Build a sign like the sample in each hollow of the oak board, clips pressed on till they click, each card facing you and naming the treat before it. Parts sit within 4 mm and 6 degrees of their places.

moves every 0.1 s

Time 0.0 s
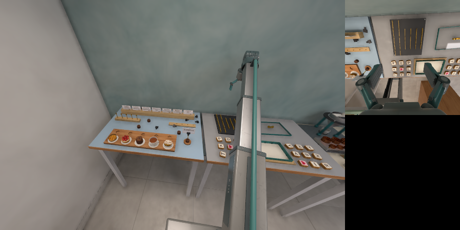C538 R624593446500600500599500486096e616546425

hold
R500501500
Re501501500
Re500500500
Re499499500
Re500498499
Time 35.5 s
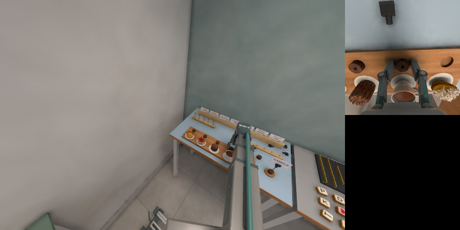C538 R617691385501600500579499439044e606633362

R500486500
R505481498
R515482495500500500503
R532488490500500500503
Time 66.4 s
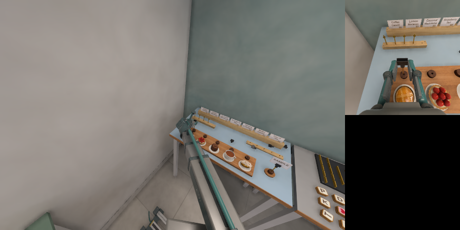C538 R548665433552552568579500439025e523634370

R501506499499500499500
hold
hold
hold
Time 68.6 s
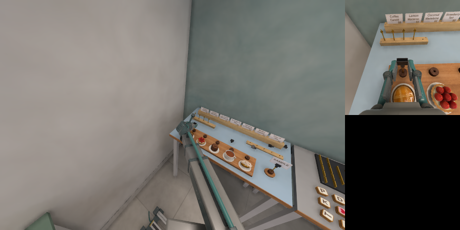C538 R549672433553552568579499439025e524641370

hold
hold
R500500500500500500513
hold
hold
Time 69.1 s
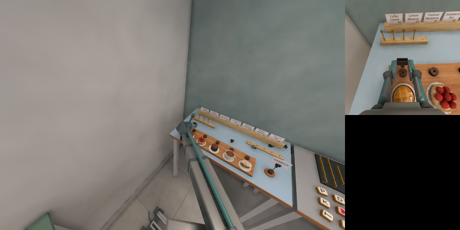C538 R549672433553552567579499439027e524641370

hold
hold
hold
R500499500
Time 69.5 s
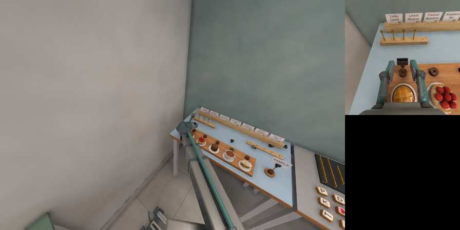C538 R549672433553552567579499439038e524641370

R500491500
R500483500
R500475500499502501500
R500472500498505503490
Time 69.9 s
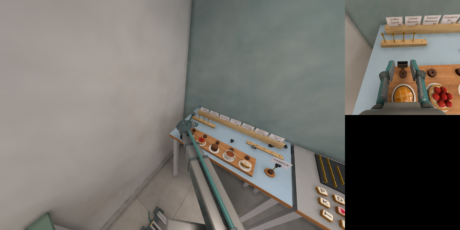C538 R549667433553552567579499438038e524637370

R501478501495512505500
R502486501492519509500
R503494501488528513500
R503498501486534518500
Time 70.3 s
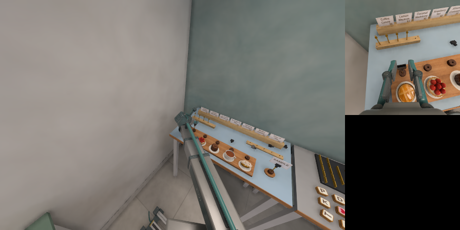C538 R549663433559563550565500424028e521628378

R503501501486539522500
R502501502488541524500
R502502502490542526500
R501501502493542527500
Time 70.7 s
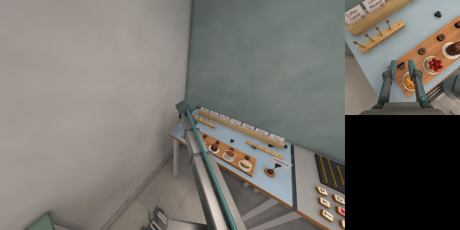C538 R550663434556580520532501405028e522619398

R502501502496543528500
R501500503499542528500
R501500503502542528500
R501500504505542527500
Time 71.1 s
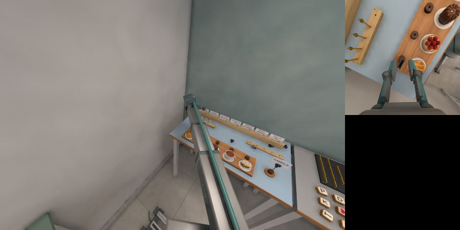C538 R550664434530595495481501402028e534612412

R500500504507540525500
R501499504509536522500
R501499504509529518500
R500499503507522513500
